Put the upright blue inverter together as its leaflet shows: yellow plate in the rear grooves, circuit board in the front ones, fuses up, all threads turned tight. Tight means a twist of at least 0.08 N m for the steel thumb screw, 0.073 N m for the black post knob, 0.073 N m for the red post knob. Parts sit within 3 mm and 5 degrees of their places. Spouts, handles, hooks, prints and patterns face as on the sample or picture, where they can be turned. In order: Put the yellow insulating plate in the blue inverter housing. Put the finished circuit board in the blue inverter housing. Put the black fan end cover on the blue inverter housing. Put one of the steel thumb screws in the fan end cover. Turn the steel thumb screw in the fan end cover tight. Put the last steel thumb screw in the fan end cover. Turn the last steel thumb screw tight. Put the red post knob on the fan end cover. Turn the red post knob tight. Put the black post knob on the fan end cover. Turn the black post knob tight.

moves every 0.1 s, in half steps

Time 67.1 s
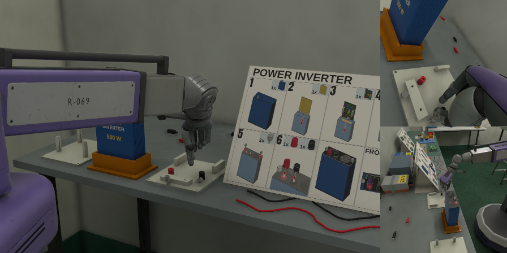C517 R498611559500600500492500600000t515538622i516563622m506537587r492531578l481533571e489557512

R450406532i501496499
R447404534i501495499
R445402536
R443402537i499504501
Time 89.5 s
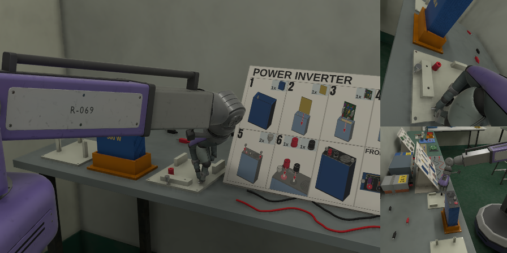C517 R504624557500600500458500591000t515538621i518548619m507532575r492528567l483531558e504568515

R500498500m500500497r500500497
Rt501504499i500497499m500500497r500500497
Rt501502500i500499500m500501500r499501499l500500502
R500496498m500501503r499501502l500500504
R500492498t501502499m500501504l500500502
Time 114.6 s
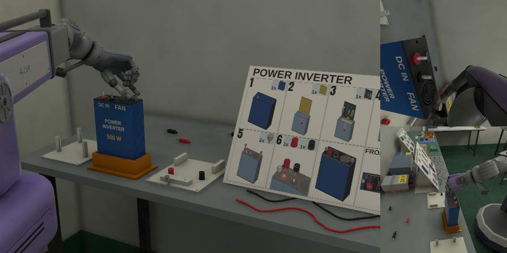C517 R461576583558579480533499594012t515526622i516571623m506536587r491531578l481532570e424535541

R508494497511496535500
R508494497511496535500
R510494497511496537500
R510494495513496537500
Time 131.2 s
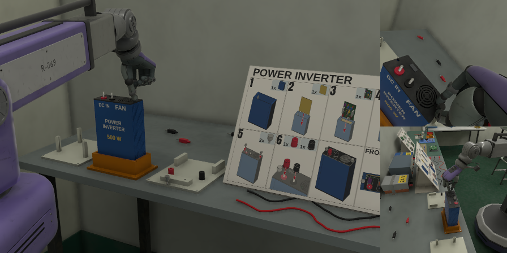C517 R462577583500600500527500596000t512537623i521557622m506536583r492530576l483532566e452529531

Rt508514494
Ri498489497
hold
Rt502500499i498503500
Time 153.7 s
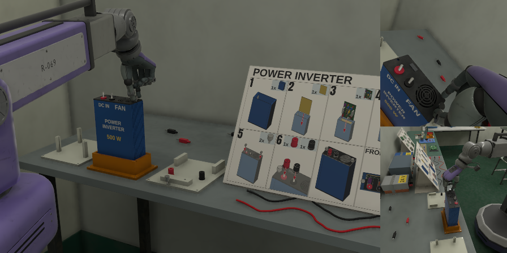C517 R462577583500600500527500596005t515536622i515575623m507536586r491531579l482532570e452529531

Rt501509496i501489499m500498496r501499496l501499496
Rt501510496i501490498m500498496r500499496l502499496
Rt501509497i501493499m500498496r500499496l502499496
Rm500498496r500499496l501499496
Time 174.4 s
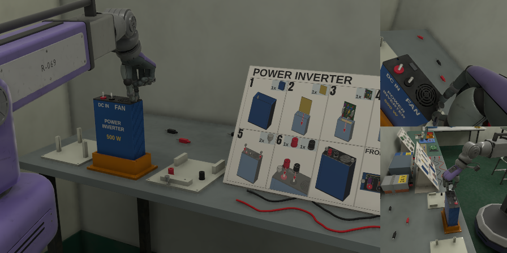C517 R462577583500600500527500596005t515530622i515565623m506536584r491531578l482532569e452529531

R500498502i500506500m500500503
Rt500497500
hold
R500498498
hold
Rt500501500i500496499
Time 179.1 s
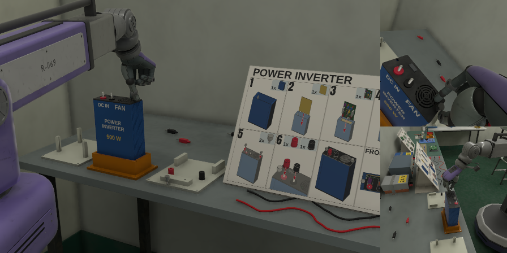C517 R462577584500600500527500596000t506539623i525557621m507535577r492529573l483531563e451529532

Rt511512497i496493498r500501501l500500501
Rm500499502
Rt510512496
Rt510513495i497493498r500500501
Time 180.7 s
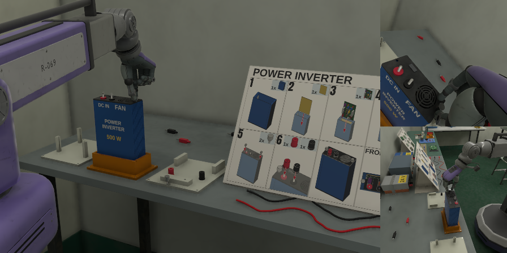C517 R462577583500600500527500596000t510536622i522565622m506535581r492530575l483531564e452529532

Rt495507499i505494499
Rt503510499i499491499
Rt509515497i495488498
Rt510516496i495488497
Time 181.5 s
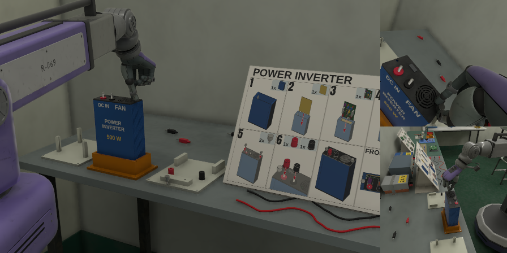C517 R462577583500600500527500596000t508539623i522556621m506536581r492530575l483531564e451529532

Rt511514494i497493497
Rt511515494i497492497
hold
Rt509515493
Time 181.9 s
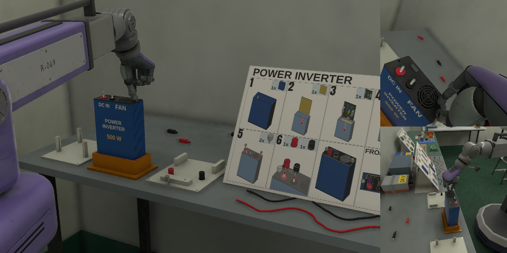C517 R462577584500600500527500596000t511538622i518558621m506535580r492530575l483531564e451529532

hold
Rt504509496i499495499
Rt498497500i498505501
Rt498490501i498511501
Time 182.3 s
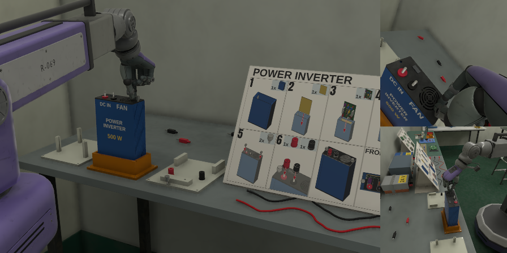C517 R462577584500600500527500596000t518543620i517557621m506535581r492530575l483531564e451529532

hold
Ri499506500
Rt498499501i500502500
hold
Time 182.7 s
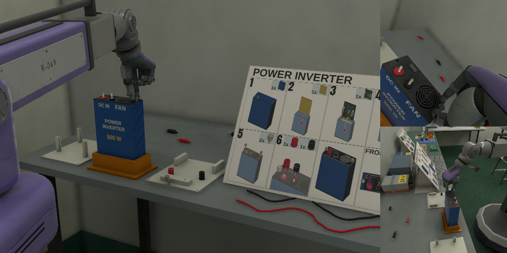C517 R462577583500600500527500596001t517534621i515567623m506535581r492530575l483531564e452529532

Rt501500500
Rt500498500i500499500m500501503r500501502l500501503
Rt499497500i500497500r499502503l499501506
Rm500501503l499501506
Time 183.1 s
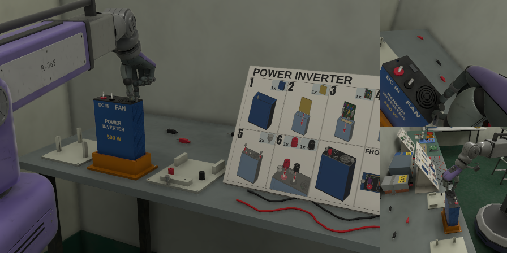C517 R462577584500600500527500596003t516532622i515565623m506536583r491531577l482532568e452529532

Rt499494500i500502500m500501503l499501502
R502498498t499493500i499506500l500501502
R502498496m500500502
Ri500503500
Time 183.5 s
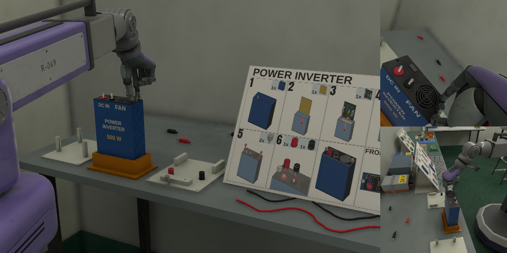C517 R462577583500600500527500596012t515526622i515569623m506536586r491532579l482532570e452529532

R502498498m500500501
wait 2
Ri500502500
Rt501504500i500499500
Rt501505500i500498500
Rt500504500
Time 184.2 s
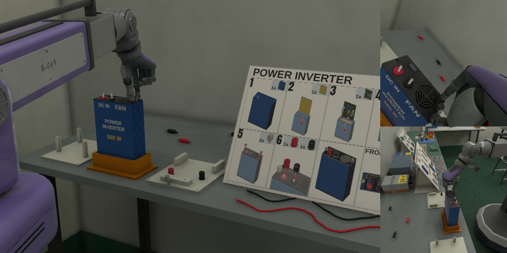C517 R462577583500600500527500596009t515528622i515569623m506536587r491532579l482532570e452529531

Rt500504500i500498500
Rt500503500i500498500
Rt500503500i500498500
Rt500503500i500497500
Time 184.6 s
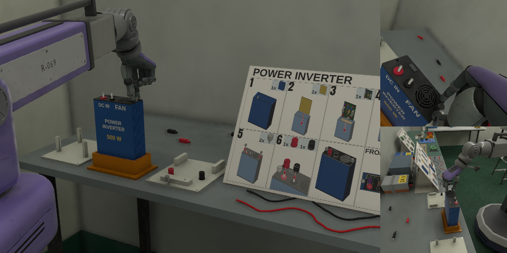C517 R462577583500600500527500596004t515532622i515567623m506536587r491532579l482532570e452529531

Rt500504500i500497500
Ri500497499
Rt499503500i500496499
Rt499501500i500499500
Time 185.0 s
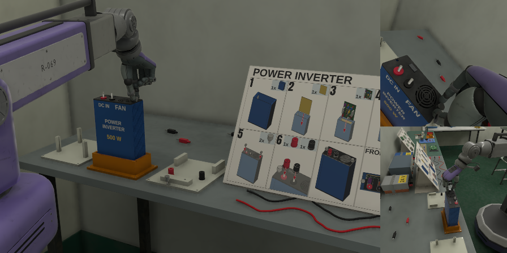C517 R462577583500600500527500596000t515535622i516562622m506536587r491532579l482532570e452529531

Rt500498500i500503501
Ri500502501
Ri500498500
Ri500496499
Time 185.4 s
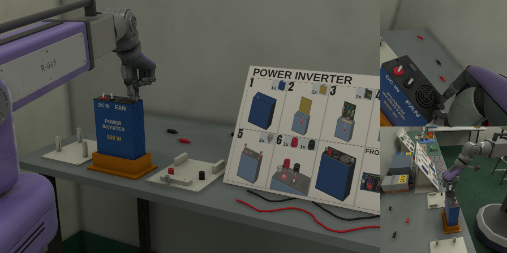C517 R462577583500600500527500596001t515534622i516563622m506536587r491532579l482532570e452529531

Ri501495499
hold
Rt500503499i499503500
Rt501507498i500499500m500499497r500499497l501499498
Rt501511496i501494499m500498496r500499496l501499496
Rt501510496i501492498m500498496r500499496l502499496
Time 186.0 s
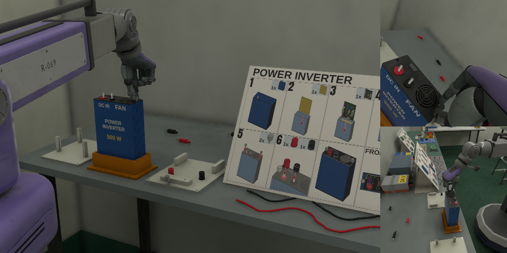C517 R462577583500600500527500596000t516537621i516561622m506535584r491531576l482531567e452529531

Rt501512497i501491498m501498496r500499496l502499496
Ri501491498m501498496r500499496l501500496
Rm500499496r500499496l501499496
Rt501511496m500499496r500499496l501499496
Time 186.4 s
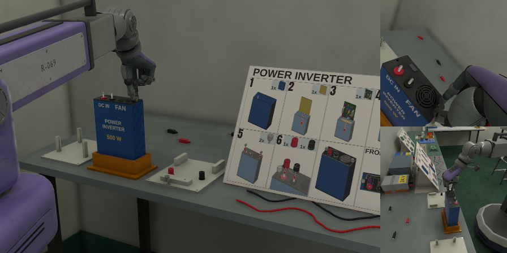C517 R462577583500600500527500596000t515537622i516560622m507533579r491530572l484530562e452529531

Rt501512495m500499496r500499496l501500496
Rm500499496r500499496
Rm500499496r500499496
Rm500499496r500500496l500500498
Rm500500496r500500496
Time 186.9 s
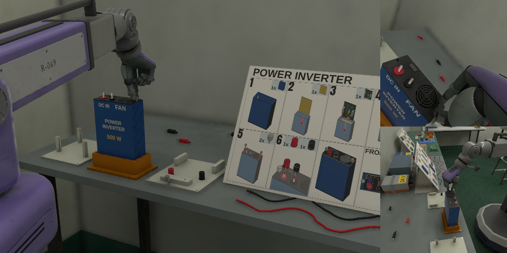C517 R462577583500600500527500596000t515538622i516560622m507532574r491529568l484531558e452529531

hold
Rm500501498r500500496
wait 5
Rt501511496i501489497m500500501r500500501l500500501
Rt500499499i500501500m500500503r500500503l500500502
Rt499495500i500505501m500501504r500500504l500500503
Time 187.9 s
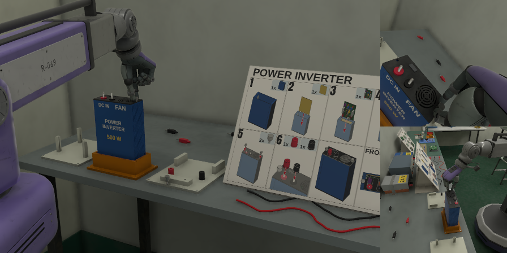C517 R462577583500600500527500596000t515536621i516562622m507533572r492529567l483531557e452529531

Rt496496500i503504501m500501504r500501504l500500504
Rt492500500i507501501m500501504r500501503
Rt490504500i510496500r500501503l500500503
Rt492505500i509495499m500501503
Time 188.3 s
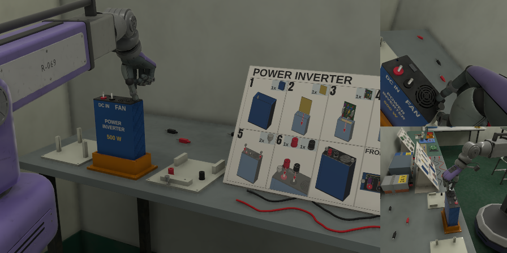C517 R462577583500600500527500596000t506536622i525562623m507534577r492530571l483530561e452529531

Rt498507500i503494499r500500502l500500502
Rt505510499i497491498
Rt509513497i494487496m500500502r500500501
Rt511510497i496491497l500501501
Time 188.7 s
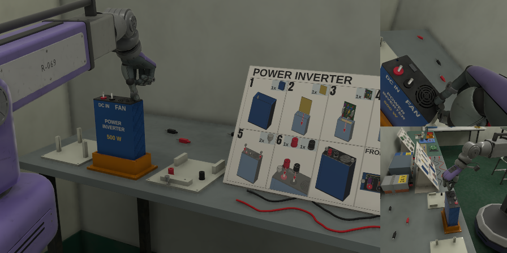C517 R462577583500600500527500596000t507539622i524555621m507536578r492530573l483530562e452529531

Ri497494498r500501501
Rt510510497
Rt510511496i497493497l500500501
Rt511511495i497492497
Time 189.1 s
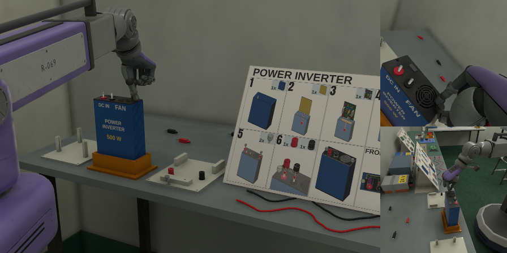C517 R462577583500600500527500596000t508539622i522556621m507535578r492530574l483531563e452529531

Rt511512495i496491497r500500501
Rt512513495m499500502
Rt512513495
hold
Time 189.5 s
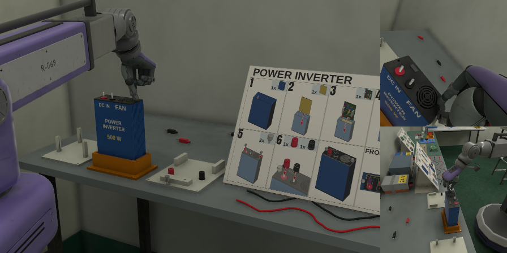C517 R462577584500600500526500596000t507538622i518557621m506535579r492530575l483531564e452529532

Rt509500500i498503501m500500502
Rt509497500i498506501
Rt508496500i497507501
Rt501497500i500504501
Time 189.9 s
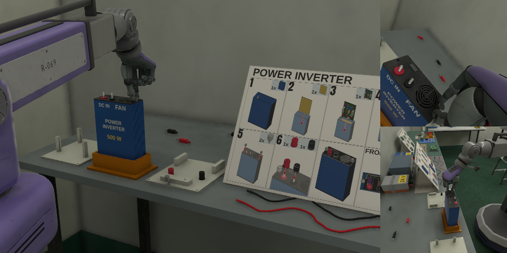C517 R462577583500600500527500596000t516534622i516563622m506535581r492530575l483531564e452529531

Rt494499500i505501501
Rt490503499i510498500
Rt489506499i510495499
Rt494507500i506494499
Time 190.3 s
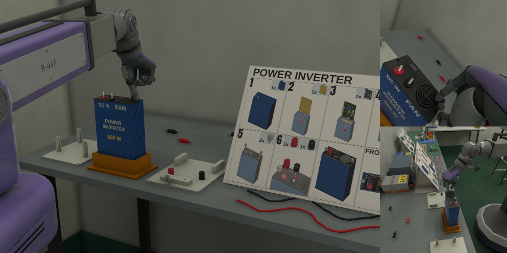C517 R462577583500600500527500596000t505537621i526560622m506535581r492530575l483531564e452529531

Rt502509499i500492498
Rt508512498i495489497
Rt510514496i494488496
Rt510510498i496494498
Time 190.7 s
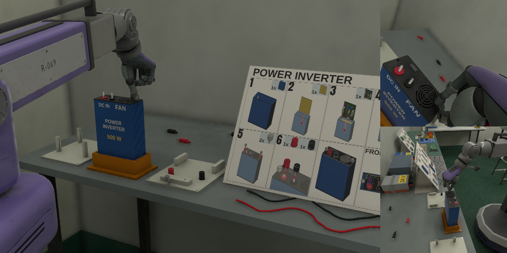C517 R462577583500600500527500596000t507539622i523554621m506536581r492530575l483531564e452529531

Rt510510497
Rt511511496
Ri498493498
Rt511512495i497493497
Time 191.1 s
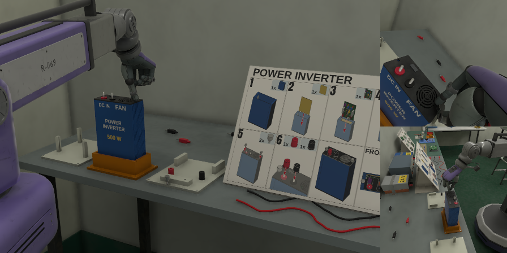C517 R462577583500600500527500596000t508539622i522555621m506536580r492530575l483531564e452529531

Rt511513495i496492497
Ri497491497
Rt509514494
hold
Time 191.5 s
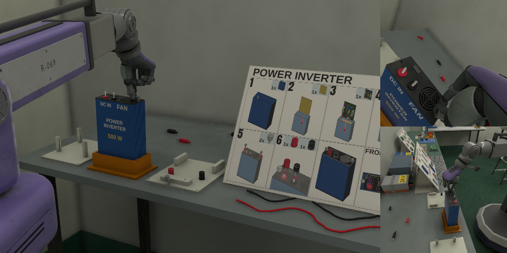C517 R462577583500600500527500596000t519543621i517553620m506535581r492530575l483531564e452529532

Rt499506497i501496499
Rt498497499i499505501
Rt498491501i498511502
Ri498511502
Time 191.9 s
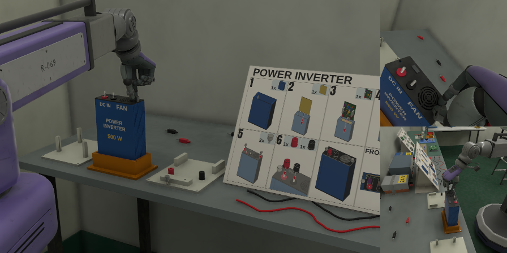C517 R462577583500600500527500596000t518537621i516561622m506535581r492530575l483531564e452529532

hold
Rt498498500
hold
Rt501500500
Rt500499500i500499500m500500502r500500501l500500503
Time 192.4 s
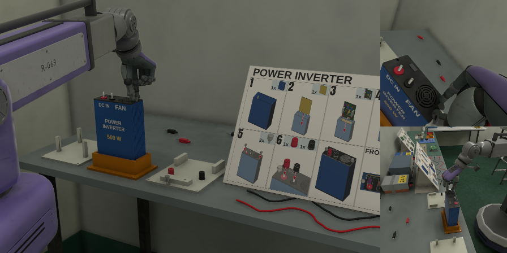C517 R462577583500600500527500596001t517533621i515565623m506535581r492530575l483531564e452529531

Rt499498501m500501505r500501503l499501506
Rm500501506l499501506
Rt499495500i500502500m500501504l500501503
Rt499493500i499506501l500501502
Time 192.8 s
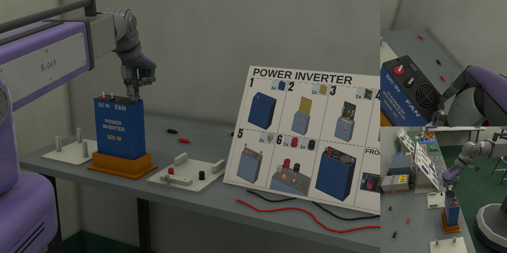C517 R462577583500600500527500596006t515530622i515565623m506536587r492531578l482532569e452529531

hold
hold
Ri500501500
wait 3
Rt500504500i500496500
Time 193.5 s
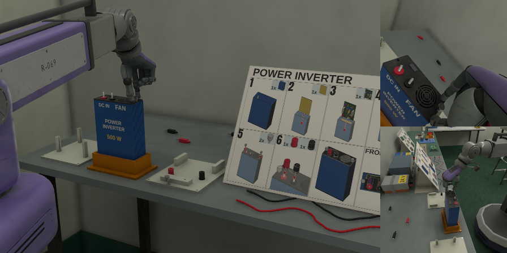C517 R462577583500600500527500596013t515525622i515570623m506536587r492532578l482532570e452529531

Rt501506500i501495500
Ri501495500
Rt500505500i501495499
Rt500504500i501495499
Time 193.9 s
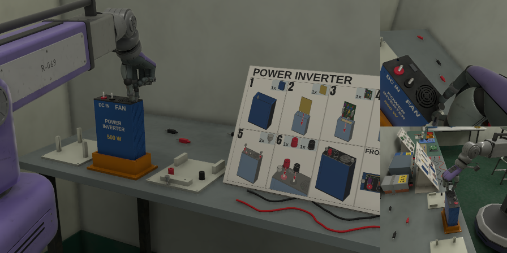C517 R462577583500600500527500596002t515532622i516562622m506536587r492532578l482532570e452529531

Rt500504500i500498500
Rt500504500i499502501
Rt500504500i499507501
Rt500504500
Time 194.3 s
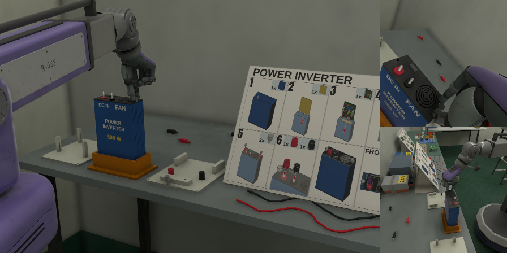C517 R462577583500600500527500596000t515536622i515566623m506536587r492532578l482532570e452529531

Rt500501499i500498500
Rt501510496i502486497m500499498r500499498l500500499
Rt502520490i504475493m500498496r500499496l501499496
Rt504529485i506470488m500498496
Rt504528485i505472489m500498496r500499496l502499496
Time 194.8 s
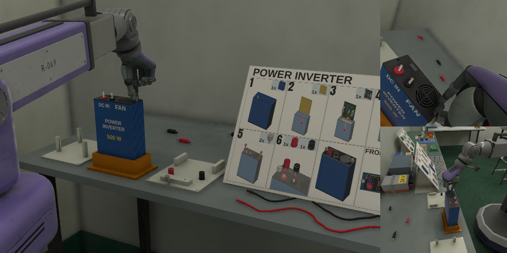C517 R462577583500600500527500596000t515538621i516560622m506535584r492531575l483532567e452529531

Rt504528485m500498496r500499496l501500496
Rm500498496r500499496l501500496
Rm501499496r500499496l501499496
Rm501499496r500499496l501500496
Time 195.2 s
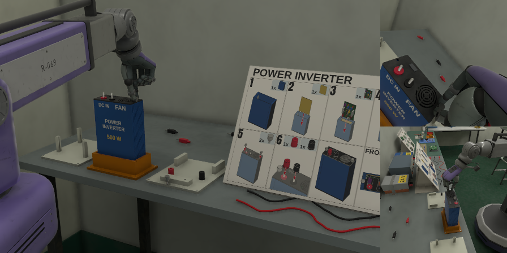C517 R462577583500600500527500596000t515538621i516560622m506533580r492529571l483531562e452529531

Rm500499496r500499496l500500496
Rm500499496r500499496
R500498498500506500500m500499496r500500496l500500498
R502498498500514500500m500499496r500500496
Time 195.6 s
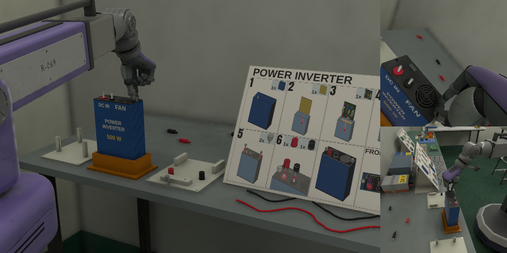C517 R462577583500600500529500596000t515538621i516560622m507532574r492528566l483531557e451529531

R502498498500520500500
R502498498500520500500m500500497
R500498498500520500500
R502498498500520500500
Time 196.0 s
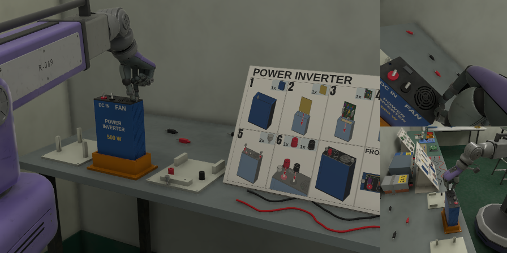C517 R462577583500600500542500591000t514538621i516560622m507532571r492528565l483531556e448529532

R502498498500520500500m500501498
R502498498500520498500t505523489i504478492r500500498
R502498498500520498500t504515494i502488497
R502498498500520500500t504513495i502490497
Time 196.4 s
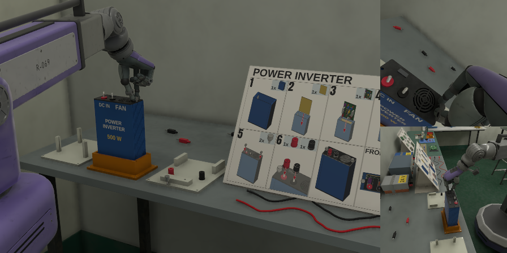C517 R462577583500600500555500584000t514538621i516560622m507532570r492528564l483531556e445529533

R502498498500520500500
R502498498500520500500t505516493i502487496
R502498496500520500500t505517493
R502498496500520500500t505514494i500490497
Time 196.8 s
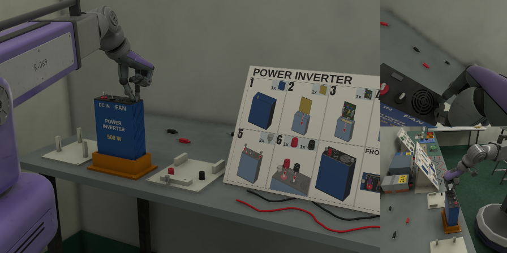C517 R462577583500600500566500575000t514538621i518560622m507532570r492528564l483531556e442529535

R502498498500516500500t506516493i501487496
R502498498500510500500t506519491i501483494r499501499
R502498498500508500500t507522490i503480493
R502498496500508500500t508525488i504477492
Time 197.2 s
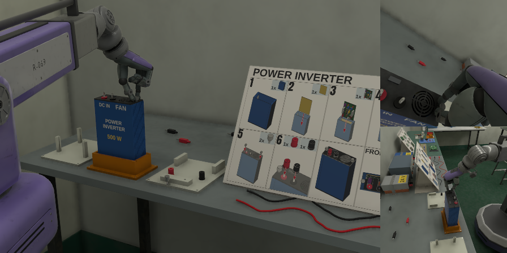C517 R462577583500600500571500570000t514539621i519559622m507532570r492529564l483531556e441529536

R502498496500506500500t509527486i504474490
R504498498500506500500t508528484i504473488
R502498498500512500500t509529484i505474490
R502498496500516500500i505474489
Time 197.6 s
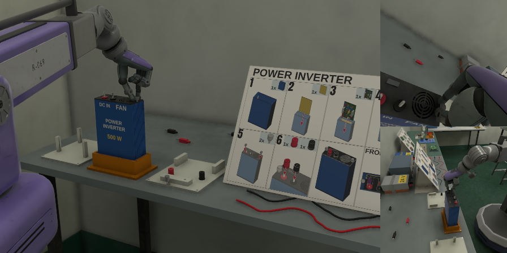C517 R462577583500600500576500565000t513539621i516559622m507532570r492529564l483531556e440529537

R502498496500514500500
R502498496500510500500
R502498498500508500500
R502498498500508500500t511529484
